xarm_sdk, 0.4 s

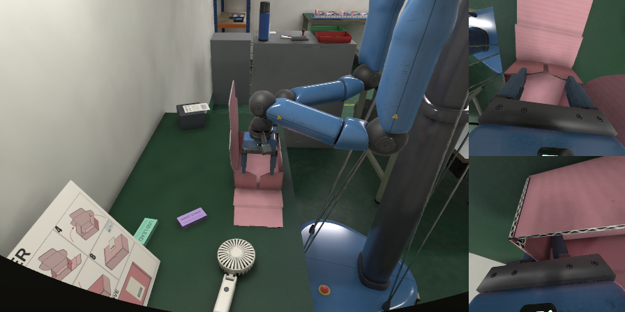R 441 -68 28, 45 -1 -89, -15 98 -9, 22. L 384 175 88, 2 0 -100, 98 18 2, 78. Base. Camera 258 918 648, 22 -80 -56, -97 -26 -1
right.set_servo_cartesian([440.8, -68.2, 27.9, -174.3, 26.3, -168.8])
right.set_gripper_position(200)
left.set_servo_cartesian([383.7, 174.8, 87.9, 179.1, 0.4, 100.2])
left.set_gripper_position(703)
base.move(0.0, 0.0, 0.0)

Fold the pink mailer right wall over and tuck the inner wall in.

right.set_servo_cartesian([439.1, -74.5, 6.6, -174.1, 25.9, -168.6])
right.set_gripper_position(197)
left.set_servo_cartesian([383.6, 175.2, 80.9, 180.4, 0.1, 100.3])
left.set_gripper_position(706)
base.move(-0.1, 0.1, 0.0)
